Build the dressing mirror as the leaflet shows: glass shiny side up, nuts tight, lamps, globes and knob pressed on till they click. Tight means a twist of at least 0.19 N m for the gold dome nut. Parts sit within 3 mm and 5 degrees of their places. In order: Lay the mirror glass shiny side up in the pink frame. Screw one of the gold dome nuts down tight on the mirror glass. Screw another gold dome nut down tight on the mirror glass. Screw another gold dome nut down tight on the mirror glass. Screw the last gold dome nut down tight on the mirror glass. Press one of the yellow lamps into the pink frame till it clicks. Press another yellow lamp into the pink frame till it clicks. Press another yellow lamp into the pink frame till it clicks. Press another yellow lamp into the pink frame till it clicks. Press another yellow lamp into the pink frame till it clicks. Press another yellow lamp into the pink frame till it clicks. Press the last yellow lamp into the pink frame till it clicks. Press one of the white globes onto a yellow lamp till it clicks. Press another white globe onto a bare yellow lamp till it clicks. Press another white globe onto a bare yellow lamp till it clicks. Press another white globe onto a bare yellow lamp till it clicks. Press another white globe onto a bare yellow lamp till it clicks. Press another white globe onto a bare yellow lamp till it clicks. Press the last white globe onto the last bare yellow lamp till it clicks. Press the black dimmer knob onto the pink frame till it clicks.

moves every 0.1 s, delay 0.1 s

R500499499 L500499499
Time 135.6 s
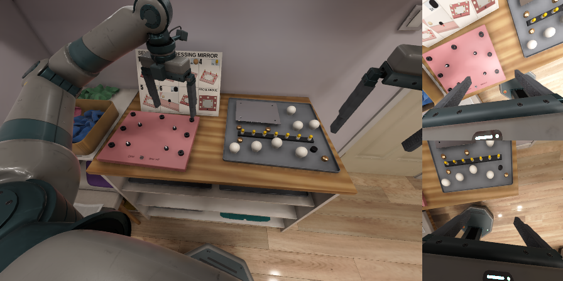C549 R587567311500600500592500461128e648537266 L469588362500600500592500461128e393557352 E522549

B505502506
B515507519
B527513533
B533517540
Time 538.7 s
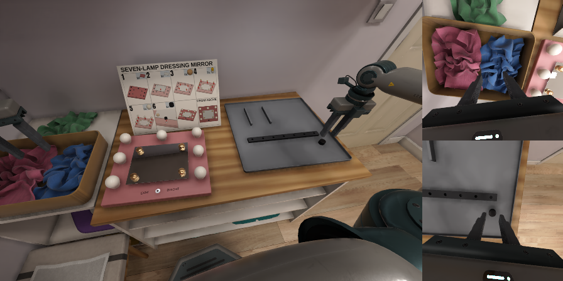C549 R625627369500600500600500503038e655549290 L357605331500600500590500543060e339556250 E481549

R499524498
R500528498
R500525498
R500518499
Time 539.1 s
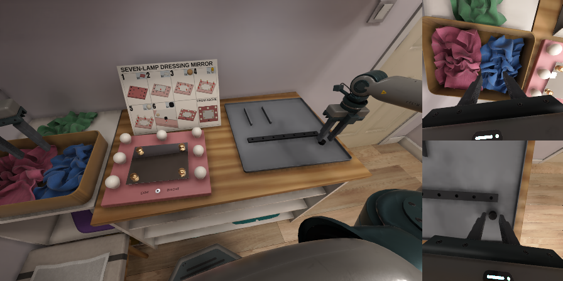C549 R625636368500600500600500503038e655550291 L357605331500600500590500543060e339556250 E481549

hold
hold
hold
R500499499500500500462
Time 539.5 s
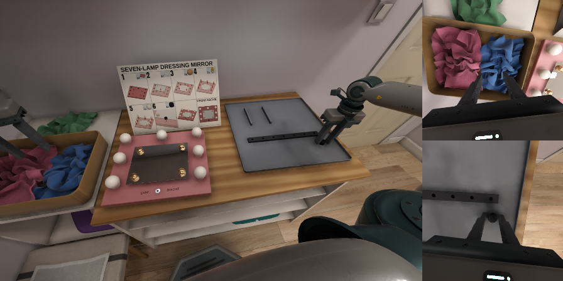C549 R625639368500600500600500503038e655550292 L357605331500600500590500543060e339556250 E481549

hold
hold
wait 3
R499491499
R499481499
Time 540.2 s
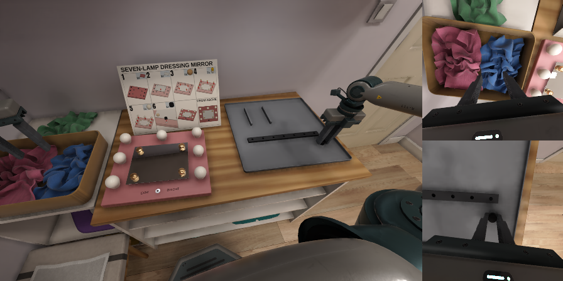C549 R625639368500600500600500503024e655550292 L357605331500600500590500543060e339556250 E481549

R499464498
R496451497
R483447493e502499497
R467454488e500501502
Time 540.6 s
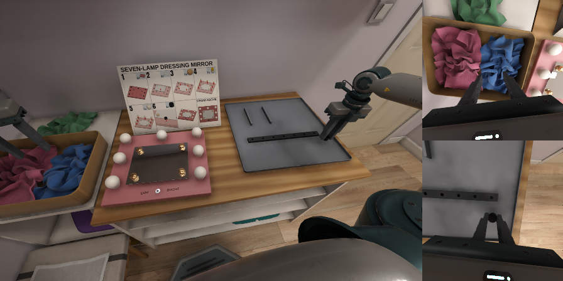C549 R624629368500600500600500503024e655549290 L357605331500600500590500543060e339556250 E481549

R452470482e497502508
R442484479e495503513
R437495477
R436499476
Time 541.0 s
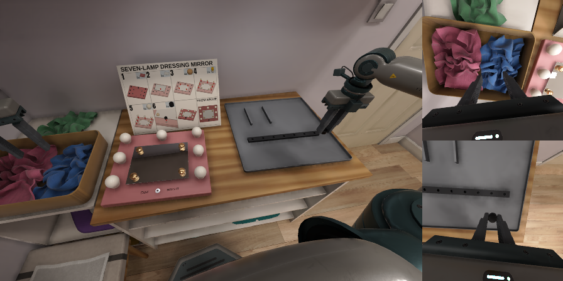C549 R610616364501600501600499503024e655549291 L357605331500600500590500543060e339556250 E481549

R435499476
R435499476
R435500476e482506537 Le500500502
R435500476e479505541
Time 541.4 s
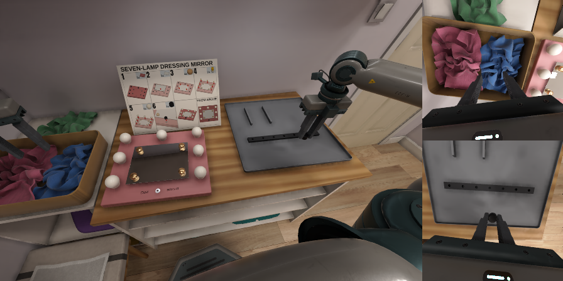C549 R588616356501600500600499503024e651551300 L357605331500600500590500543060e339556250 E481549

R435499476
R435499476
R435499476
R435499477
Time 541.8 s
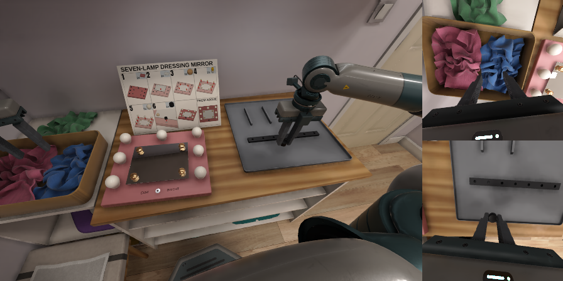C549 R565616348501600500600499503024e643554315 L357605331500600500590500543060e339556250 E481549

R436500477
R436500477e444507553
R436499476
R436499476
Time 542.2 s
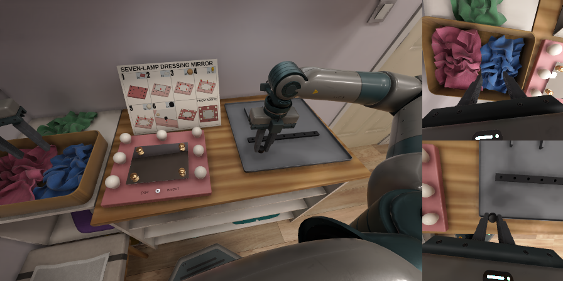C549 R542616340501600500600499503024e626557334 L357605331500600500590500543060e339556250 E481549

R436499476
R436499477
R436499477e423503534
R436499476
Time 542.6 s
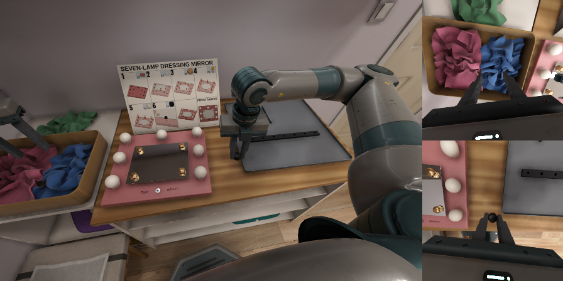C549 R519616332501600500600499503024e601559351 L357604331500600500590500543060e339556250 E481549

R437499476
R437499476
R437499477
R437500477
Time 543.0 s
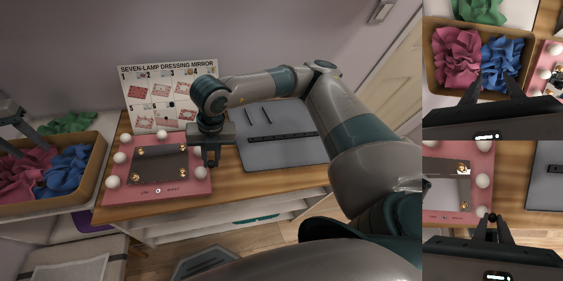C549 R497616325501600500600499503024e572560360 L357605331500600500590500543060e339556249 E481549

R437501477
R438502477
R440505478
R444509479
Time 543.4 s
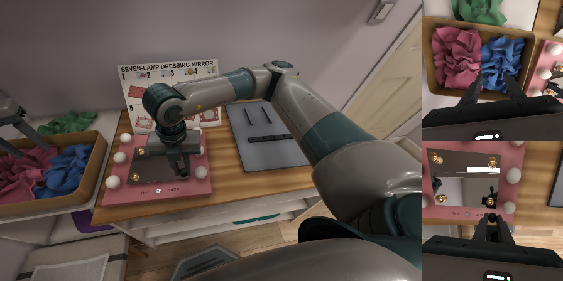C549 R474617317501600500600499503024e545561361 L357605331500600500590500543060e339556249 E481549

R454513483
R465516487
R479516492
R490513495
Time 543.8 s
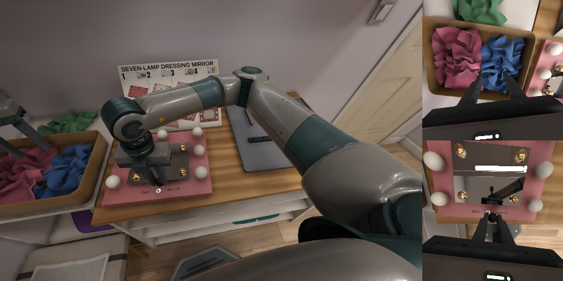C549 R457621311501600500600499503024e527564357 L357605331500600500590500543060e340556250 E481549

R497508498
hold
hold
hold
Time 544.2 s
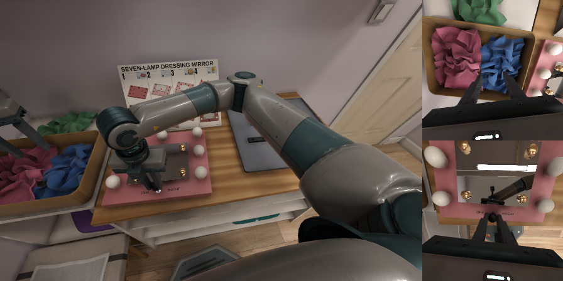C549 R454625310500600500600500503024e524566356 L357605331500600500590500543060e340556250 E481549

hold
hold
R502499500
R503499500
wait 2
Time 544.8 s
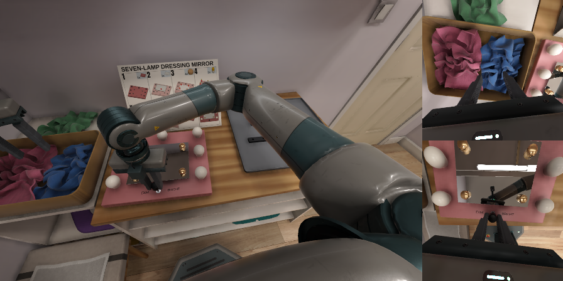C549 R454625310500600500600500503024e524566356 L357605331500600500590500543060e340556250 E481549

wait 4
R502504500
R502509500
R502512499
R501512499
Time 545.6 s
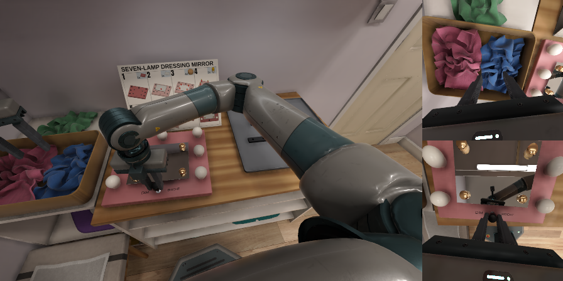C549 R454626310500600500600500503024e525567356 L357605331500600500590500543060e340556250 E481549

R501510499
R501509500
R501508500
R501508499
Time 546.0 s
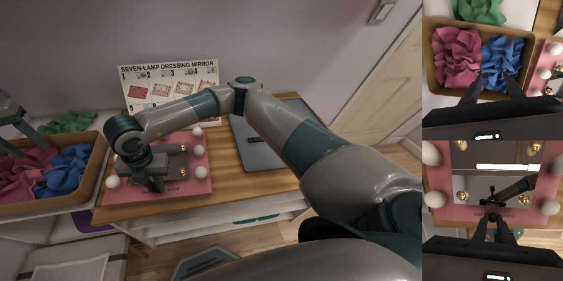C549 R454630310500600500600500503024e525570356 L357605331500600500590500543060e340556250 E481549

R501507499
R501505499
R502504499
hold
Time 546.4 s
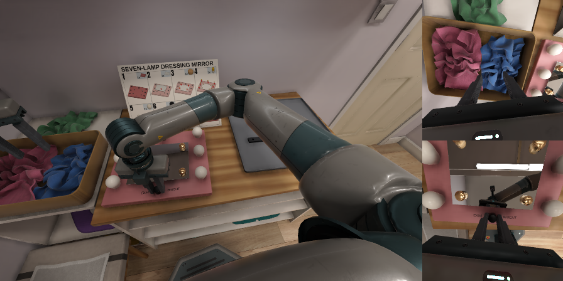C549 R454633310500600500600500503024e525571356 L357605331500600500590500543060e340556250 E481549

hold
R502502499
R502500499
R502499499
R502498499
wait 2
R502498499501500500514
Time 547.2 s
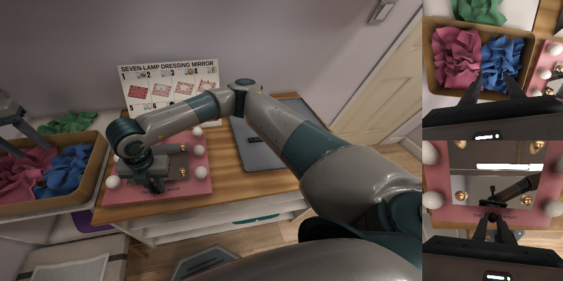C549 R454632310500600500600500503024e526571355 L357605331500600500590500543060e340556250 E481549

hold
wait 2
R501499500
hold
hold
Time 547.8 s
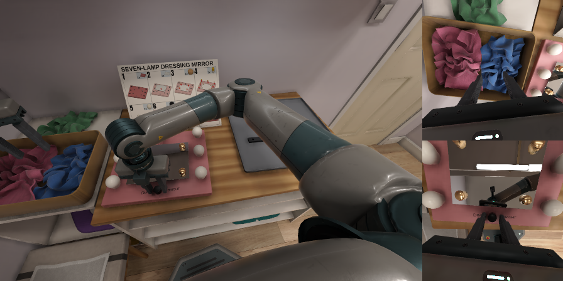C549 R454632310500600501600500503038e525571356 L357605331500600500590500543060e340556250 E481549

R501492500
R501483499
R501468499
R503456499500500500540
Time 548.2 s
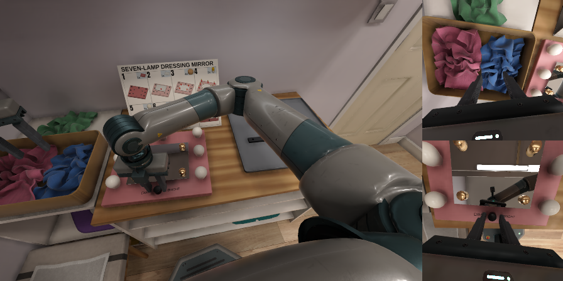C549 R454629310500600501600500503038e525569356 L357605331500600500590500543060e340556250 E481549

R512448503500500500540
R524448507500499500540e520454509
R539458511500499500526e538453513
R550470515e552463512 Le501500503
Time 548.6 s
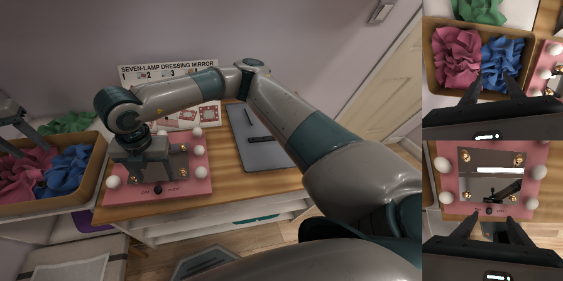C549 R459612312500600501600500504097e527558358 L357606331500600500590500543060e340557250 E481549

R557480516
R559483518
R560485518
R560486518
